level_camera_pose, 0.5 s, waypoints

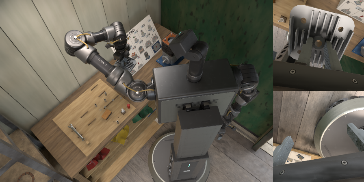R 495 1794 675, 0 100 0, -16 0 -99, 110. L -185 1142 912, 0 100 0, 52 0 86, 24. Base. Camera 2332, -8 85 52, 100 9 0
R624948419500600500484500401110 L454785478500600500552500586024 B500500500

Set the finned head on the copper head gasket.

L454785478500600500553500585029 B496500378
